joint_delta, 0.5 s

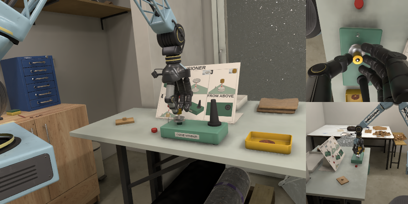R joints 17 30 22 107 -14 44 0, 699 1 122, 4 1 -100, 98 21 4, 20, tips 0 -22 175, 30 17 177, 0 22 178, -30 15 177. Torso joints 497. Camera 43 -577 321, 66 73 -19, 72 -68 -10

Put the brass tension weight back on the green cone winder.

R494513493505493481505485t500505499i500500500m500492498r500500500
